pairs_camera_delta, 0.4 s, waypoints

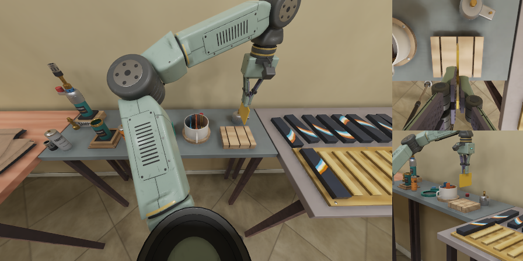R 187 -111 478, 1 70 71, 100 -1 0, 2. Camera 467, 0 -71 -71

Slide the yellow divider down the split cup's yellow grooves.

position x=-155 y=-9 z=+30 rotation rx=-0.1 ry=-0.1 rz=+0.1 grip=-2
